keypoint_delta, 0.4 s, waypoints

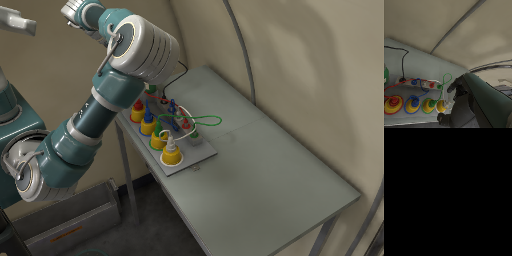R -158 529 814, 1 100 1, 99 -2 11, 32, tips 15 14 124, 15 79 126, 6 43 74, -10 40 66, -22 39 60. Base. Camera 794, 0 67 74, 100 0 0

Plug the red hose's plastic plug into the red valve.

R501501501499501500499501499t500500500i500500499m500500500r500500501l500500500 B500500500
